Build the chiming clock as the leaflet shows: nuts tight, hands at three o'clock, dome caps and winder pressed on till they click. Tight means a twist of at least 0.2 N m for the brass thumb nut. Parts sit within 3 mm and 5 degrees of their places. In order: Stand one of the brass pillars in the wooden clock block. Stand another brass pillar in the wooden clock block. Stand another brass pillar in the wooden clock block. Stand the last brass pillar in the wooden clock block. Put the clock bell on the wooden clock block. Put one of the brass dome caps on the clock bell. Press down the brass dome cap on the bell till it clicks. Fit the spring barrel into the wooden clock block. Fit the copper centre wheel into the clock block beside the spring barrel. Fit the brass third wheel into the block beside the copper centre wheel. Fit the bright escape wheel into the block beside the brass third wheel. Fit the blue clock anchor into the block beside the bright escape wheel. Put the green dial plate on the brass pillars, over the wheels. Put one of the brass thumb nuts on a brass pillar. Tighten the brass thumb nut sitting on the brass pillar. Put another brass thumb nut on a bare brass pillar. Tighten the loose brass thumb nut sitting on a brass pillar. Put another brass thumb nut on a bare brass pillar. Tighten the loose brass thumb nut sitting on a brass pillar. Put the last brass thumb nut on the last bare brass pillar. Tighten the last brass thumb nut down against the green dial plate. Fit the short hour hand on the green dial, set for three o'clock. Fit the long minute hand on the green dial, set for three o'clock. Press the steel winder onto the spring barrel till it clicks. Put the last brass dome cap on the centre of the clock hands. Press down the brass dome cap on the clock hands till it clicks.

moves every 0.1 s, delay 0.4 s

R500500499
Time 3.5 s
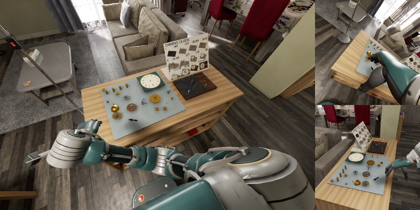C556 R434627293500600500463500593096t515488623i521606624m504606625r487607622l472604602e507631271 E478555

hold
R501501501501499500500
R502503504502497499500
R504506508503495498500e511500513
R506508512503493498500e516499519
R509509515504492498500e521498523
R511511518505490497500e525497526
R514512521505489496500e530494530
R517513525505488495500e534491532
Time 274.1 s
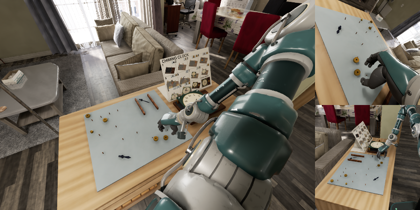C548 R513644331501600501412500547043t515518624i524575626m506576625r490540566l478539560e577526318 E451547

hold
hold
hold
R499507499t500505500i500495500m500495500
R499515499i499497500m500498500r500500499l500500499
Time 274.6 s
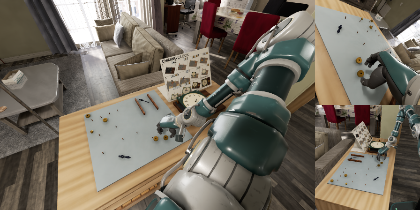C548 R512647330500600500412500548043t515518624i524575626m506576625r490540566l478539560e577530321 E451547

R500519499t500502500i500497500m500498500r500501500l501500500
R500517500t500502500i500497500m500498500
R499515499t501507499i500495499m500495499r500500499l500501499
R499513498t500501500i500499500m500499500r500499500l500501500
R499508498i500502500
Rm500501500r500500501l500500501
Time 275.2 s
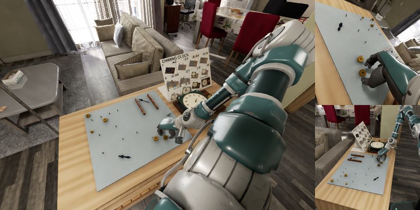C548 R512652330500600500412500548036t515522624i524572626m506573625r490540566l479539559e578535322 E451547

hold
Rt500502500i500497500m500497500
Rt500505500i500495500m500496500
Ri500495500m500495500
Rt500504500i500495500m500495500
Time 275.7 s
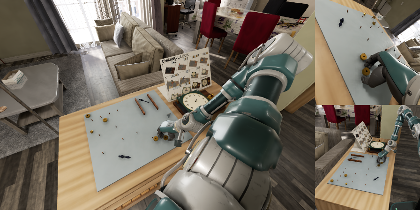C548 R512658330500600500412500548032t515523624i524571625m506571625r490540566l478539560e579541323 E451547

Rt500504500i500495500m500495500
Rt500504500i500494500m500495500
R500500499t500501500i500498500m500499500
Rt500506499i499497499m500498499r500500499l501500499
Rt501512497i499495498m500495498r500500497l501500497
Rt501515496i499493498m500493497
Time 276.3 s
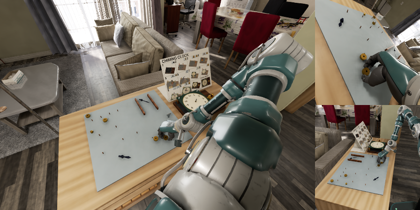C548 R512657330500600500412500548022t515528624i524564626m506565625r490540566l478539560e579541323 E451547

Rr500500497l500500497
Rt501515496i498492498m499492497r500500497
Rr500500497l501500498
Rr500500497l501501498
hold
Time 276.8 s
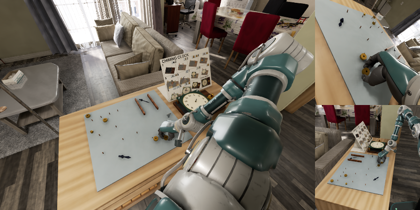C548 R512657330500600500412500548019t515529625i524562626m506564625r490540564l479540558e579541323 E451547

Rr500501497l500500498
hold
Rl500500498
hold
Rr499501499l500501499
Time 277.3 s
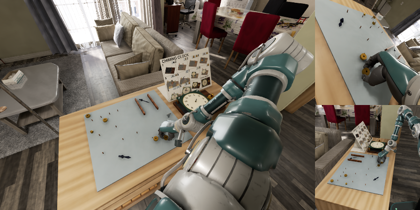C548 R512657330500600500412500548018t515529624i524562626m505563625r490540560l479540554e579541323 E451547

hold
R500500500
Rr500501499l500501499
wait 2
R499489500
R500477502
R504467512
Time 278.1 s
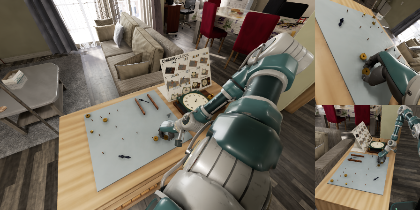C548 R512657330500600500412500548018t515529624i523562626m505563625r490542556l478542551e579541323 E451547

R508465522500501500500
R511465532500502500500
R513466537500503500500
R515470541500503500500
R516475544500503500500t500515496m501493498r500501500
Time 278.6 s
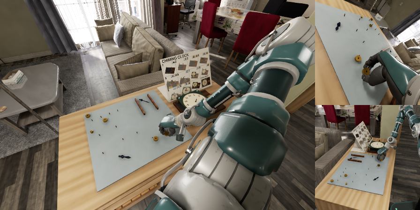C548 R513648334500600500412500548018t515529624i523562626m505563625r490542556l478542551e578533321 E451547

R517485547500503500500
R518494549500503500500
R518500550500503500500e508525506
R518500550501503500500e506527508
R518499550501503499500e503526510
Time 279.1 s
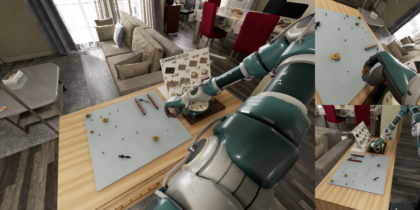C548 R520634352500600500414500552018t515529624i523562626m506563625r490542556l478542551e583522311 E451547

R518498549501503499500e499526513
R518499548e497527514
R516501543501502500500
R511508529501502500500
R505515514
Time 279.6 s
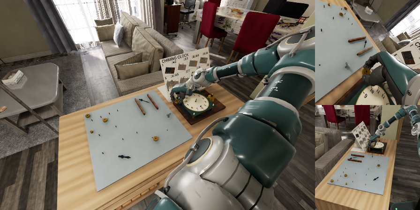C548 R530633380500600500417500556018t514529624i523562626m507563626r490543556l478542551e585532313 E451547

R501512504
hold
hold
Rt502515496m499492497
hold
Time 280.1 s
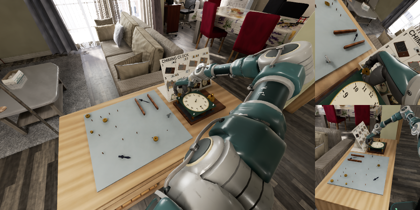C548 R536637396500600500419500559018t514529624i523562626m507563626r490543556l478542551e583544319 E451547

hold
hold
hold
hold
R500498498
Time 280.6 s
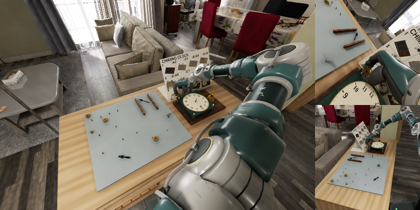C548 R536637396500600500419500559018t515529624i523562626m506563626r490543556l478542551e583545320 E451547

hold
hold
R500498499
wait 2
R499500497
R499501495501500501500
hold
R500500497501500500500
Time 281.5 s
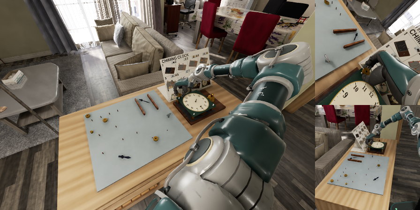C548 R537637396500600500419500559018t515529624i523562626m506563626r490543556l478542551e583545320 E451547

R500503499
R500506499
hold
R500501499
hold
